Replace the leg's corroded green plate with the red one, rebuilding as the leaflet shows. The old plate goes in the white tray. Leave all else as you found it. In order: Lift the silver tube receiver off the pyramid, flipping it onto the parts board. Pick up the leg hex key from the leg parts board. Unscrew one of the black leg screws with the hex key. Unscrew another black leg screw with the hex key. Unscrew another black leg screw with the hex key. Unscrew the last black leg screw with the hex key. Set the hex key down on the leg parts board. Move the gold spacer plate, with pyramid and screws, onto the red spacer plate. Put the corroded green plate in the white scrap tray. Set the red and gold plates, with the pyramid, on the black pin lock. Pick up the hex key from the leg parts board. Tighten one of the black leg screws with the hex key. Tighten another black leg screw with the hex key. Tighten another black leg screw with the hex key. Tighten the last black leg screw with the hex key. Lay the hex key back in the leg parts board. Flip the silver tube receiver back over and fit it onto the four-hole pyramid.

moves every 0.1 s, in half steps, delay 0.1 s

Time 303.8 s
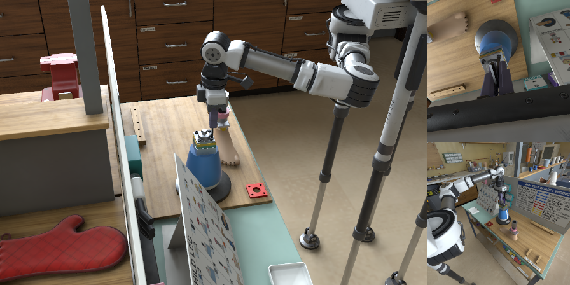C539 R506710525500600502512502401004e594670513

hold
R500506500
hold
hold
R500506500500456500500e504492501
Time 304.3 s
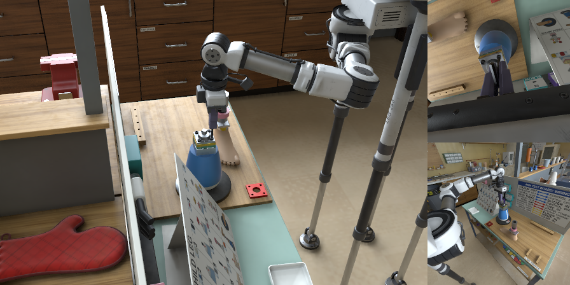C539 R506710525499600501512501401004e594670513

R500506500500412500500
R500504500500386500500e503480503
R500502500500384498500
R500502500500384498500e503476505
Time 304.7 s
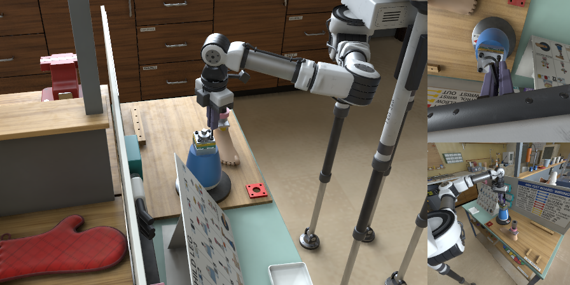C539 R506711525500600501578501438004e595667513

R500502500500392498500
R500502500500428500500
hold
R500502500500494500500
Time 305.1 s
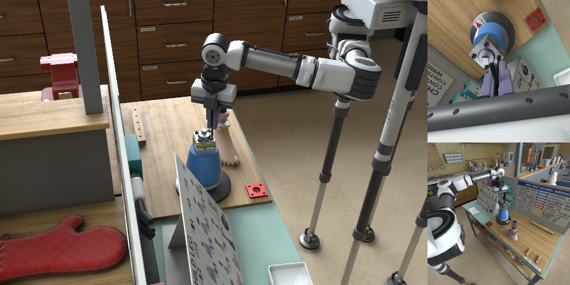C539 R506711525499600501597501475004e596665514

hold
hold
R500502500500456500500e502486502
R500504500500412498500
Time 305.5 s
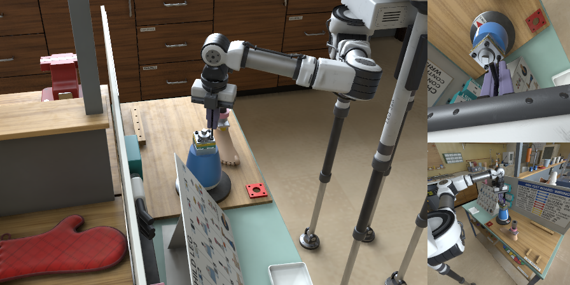C539 R506711525499600502599501484004e596664514

R500504500500386498500e503474507
R500504498500384498500
R500504498500382498500e502470509
R500504498500382498500
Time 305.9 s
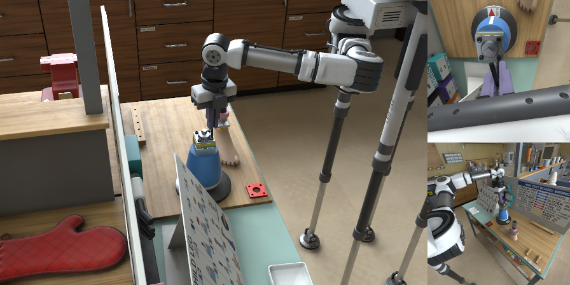C539 R506711525499600501580500559004e596660515

R500502498500382498500e502468511
R500502500500384498500e500494502
R500502498500384498500
R500502498502382498500
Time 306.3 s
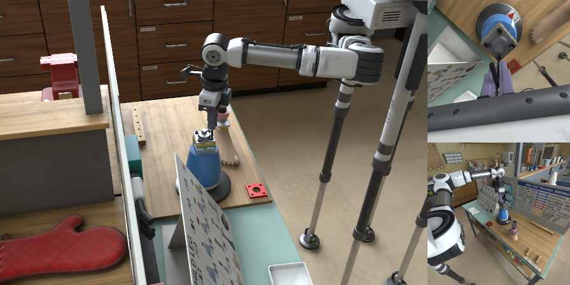C539 R506711525499600501503499600004e596657516

R500504498502382498500e500506498
R500504500500382498500
R500504500500384498500
R500504500500382498500e500502500
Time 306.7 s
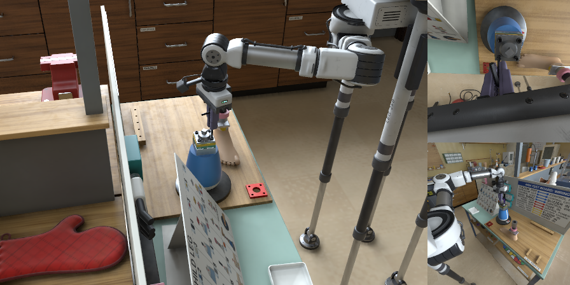C539 R506711525499600501429499571004e596656516

R500502500502382498500
R500502500502382498500
R500504500502384500500e502502498
R500504500500384500500
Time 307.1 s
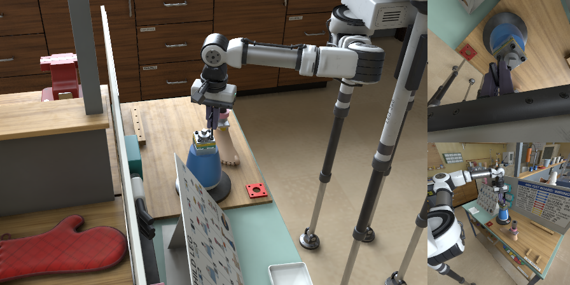C539 R506711525499600501400499498004e597656516

R500504500500382498500e500506498
R500504500502382498500e498506498
R500502500502382498500
R500502500502390500500
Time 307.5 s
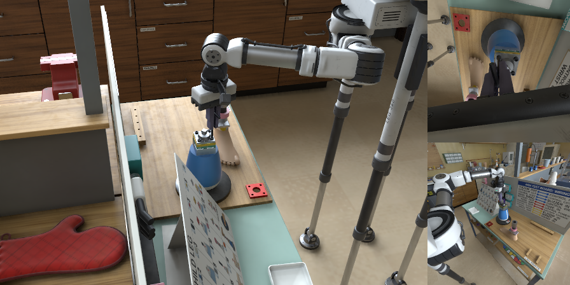C539 R506711525500600502433501426004e597656516

R500494500500428500500
R500486500500478500500
R500484500500540500500e498498502
R500492500498588502500e499514496
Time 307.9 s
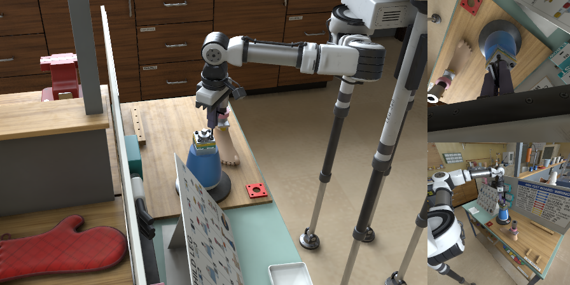C539 R506709525499600502435501424004e597654517

R498498500498616502500e495524493
R498500500500620500500
R498500500500620500500e493528492
R500502500498620500500e497516495
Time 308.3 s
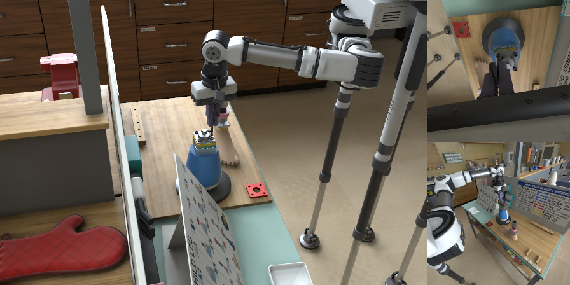C539 R506709525499600502400499496004e596660515

R500500502498622502500e497510497
R500500502500622500500
R500502500500620500500e495522495
R500504500500614502500
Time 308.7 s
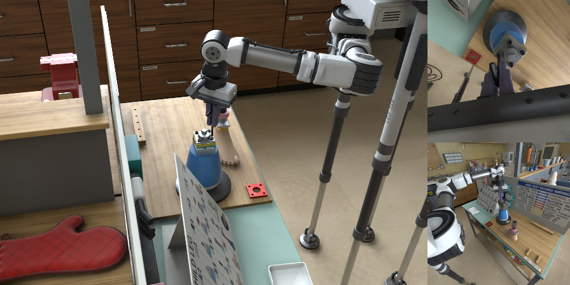C539 R506709525500600502423499564004e595663514

R500504500498582502500
R500506500498546500500
R500510500500518500500
R500512500
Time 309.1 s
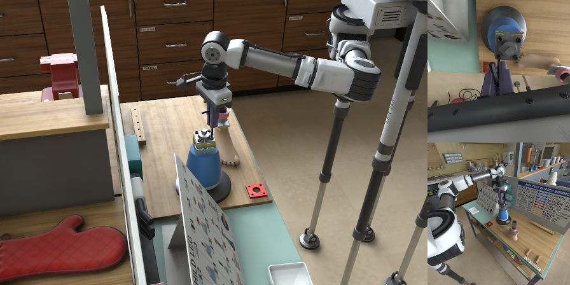C539 R506710525499600501455498589004e595667513

R500508500
R500504500
hold
hold
R500504500500452498500e503486503
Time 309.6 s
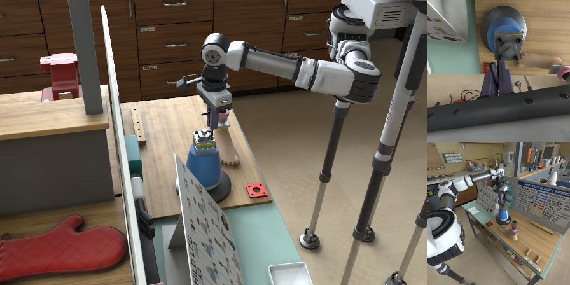C539 R506711525499600501454498589004e595667513

R500504500500404498500
R500504498500376498500e507474506
R500504498502374498500
R500504498502374498500e505472507
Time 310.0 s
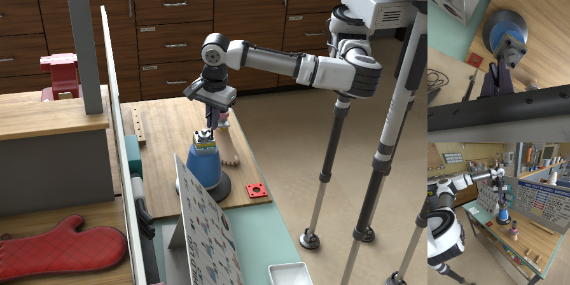C539 R506711525499600502403499526004e596663514

R500502500500374498500
R500502500500374500500e506466510
R500502500500374500500
R500502500500376500500e504466511
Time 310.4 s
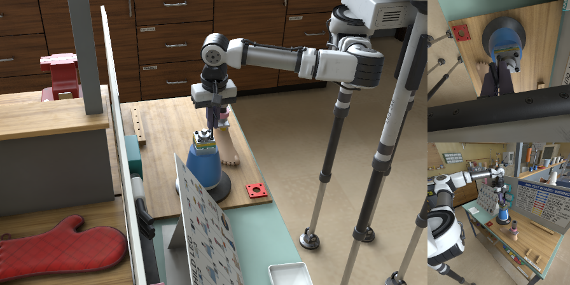C539 R506711525499600502412500453004e597657516

R500500500500384498500
R500492500500422500500
R500484500500474500500
R500484498500542500500e500502500
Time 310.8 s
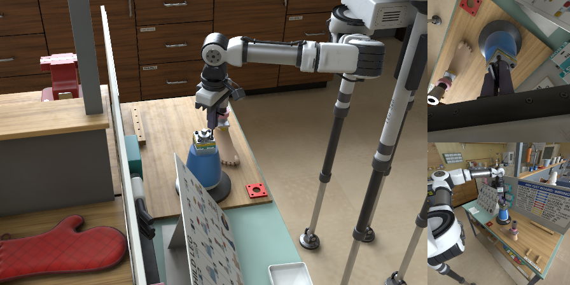C539 R506709525500600501447501415004e597652517

R500494500500594500500e497518493
R500500500500620502500
R498500500500626502500e496532489
R500500498498626500500
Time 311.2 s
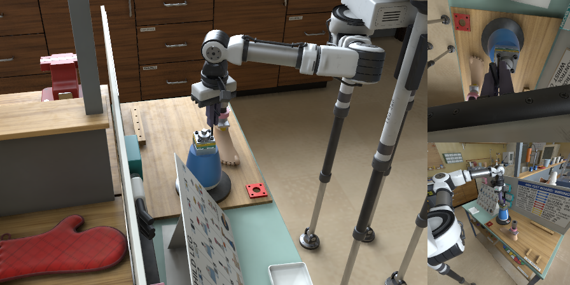C539 R506708525499600502405500469004e597657516

R498500500498626500500e495526493
R500502502500626500500
R500502502500626500500e497526493
R500500500500626502500
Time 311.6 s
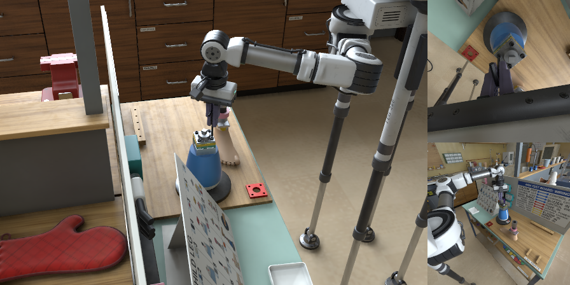C539 R506709525500600502415499553004e595663514

R500500500498626502500e497522495
R498500500498626502500
R500500502498626500500e497518497
R500500500500626500500
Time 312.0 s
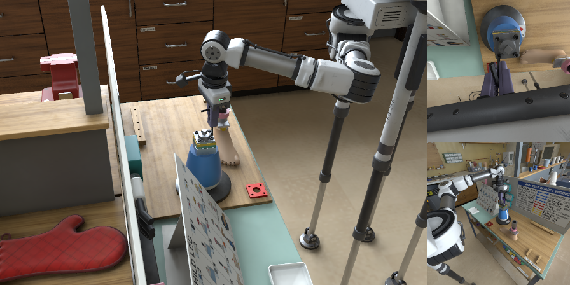C539 R506708525500600501497499600004e594668513

R500500500500626500500e496508499
R500500500500626502500e506488501
R500500502500626502500e506488501
R502500500500626502500
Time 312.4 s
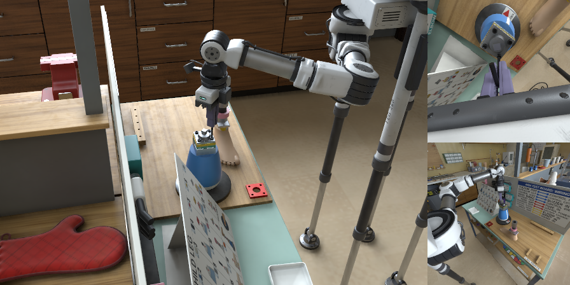C539 R506708525500600502574499567004e595668513

R500500500500626502500e500510498
R500500500498626502500e502486502
R500498500498626502500e502488502
R502500500498626502500
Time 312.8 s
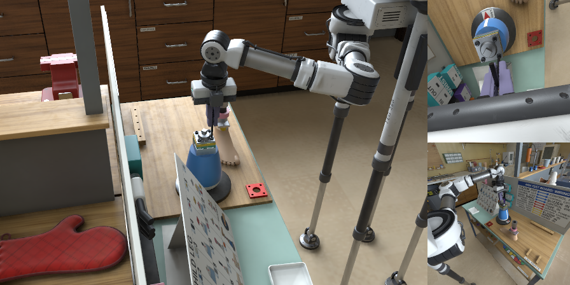C539 R506708525499600501600501497004e595667513

R500502500500628502500e498512498
R500502500500628500500e504492501
R500502500500620500500e502486502
R502504500500584500500
